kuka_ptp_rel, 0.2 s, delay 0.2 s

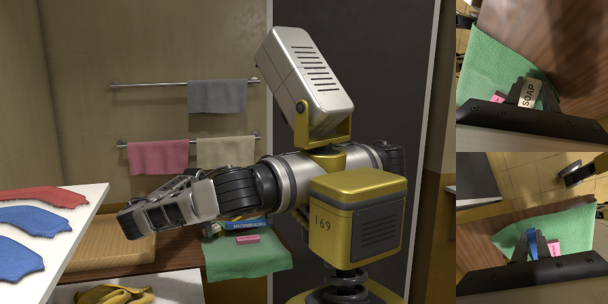R joints 80 30 -91 106 79 -87 1, 408 -84 60, 3 -1 -100, -97 26 -3, 17. L joints 61 39 -67 98 73 -88 -28, 459 142 46, 2 -17 -98, 99 15 0, 35. Torso joints 412. Base. Camera -528 501 571, 89 -41 -23, -42 -91 -3

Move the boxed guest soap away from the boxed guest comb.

R: PTP_REL {A1 -0.89, A2 -2.47, A3 -0.30, A4 -2.39, A5 -0.22, A6 0.28, A7 0.14}
R: GRIP(10.2)
L: GRIP(29.2)
